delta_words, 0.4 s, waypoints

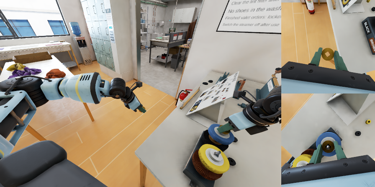R 359 356 230, -5 96 26, 97 -2 26, 37. L 9 397 390, 52 82 23, 40 0 -91, 37. Base. Camera 1326, 0 60 80, 100 0 0

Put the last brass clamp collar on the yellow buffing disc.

R right 6 up 18 near 19 open 13 L right 48 up 19 near 57 cw 5 close 12 B500500500
